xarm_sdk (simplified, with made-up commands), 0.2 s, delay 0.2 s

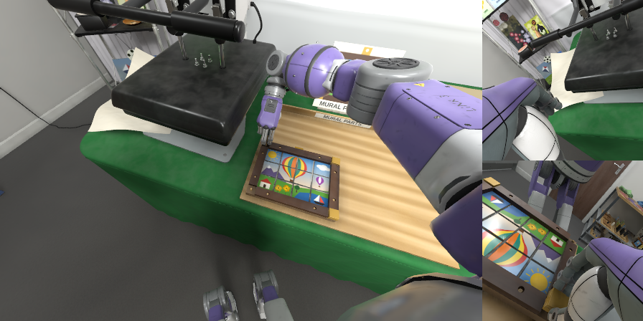R 511 -221 63, -4 2 -100, -81 58 4, 22, tips 15 27 124, 23 64 126, 6 65 125, -10 43 56. L 357 239 407, 0 0 -100, -100 0 0, 96, tips 15 12 123, 21 -106 124, 4 -106 125, -13 -107 122. Base. Head -16 57. Camera 158 -19 520, 52 -15 -84, -28 -96 0
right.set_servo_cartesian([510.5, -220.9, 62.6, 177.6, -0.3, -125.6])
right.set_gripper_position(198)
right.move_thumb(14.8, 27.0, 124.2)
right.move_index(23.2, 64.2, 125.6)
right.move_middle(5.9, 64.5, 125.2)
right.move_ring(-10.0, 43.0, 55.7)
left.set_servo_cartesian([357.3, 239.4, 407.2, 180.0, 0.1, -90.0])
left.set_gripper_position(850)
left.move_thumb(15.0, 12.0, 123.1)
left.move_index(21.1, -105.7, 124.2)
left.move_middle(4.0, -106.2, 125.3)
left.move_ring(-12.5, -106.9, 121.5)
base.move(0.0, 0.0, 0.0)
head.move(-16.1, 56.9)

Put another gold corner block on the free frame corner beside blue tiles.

right.set_servo_cartesian([512.3, -218.0, 54.9, 177.6, -0.3, -124.8])
right.set_gripper_position(66)
right.move_thumb(15.9, 39.2, 121.2)
right.move_index(22.4, 57.6, 123.7)
right.move_middle(5.7, 58.8, 123.2)
right.move_ring(-9.9, 43.0, 55.6)
left.set_servo_cartesian([357.3, 239.0, 407.9, 180.0, 0.0, -90.1])
base.move(0.1, 0.1, 0.0)
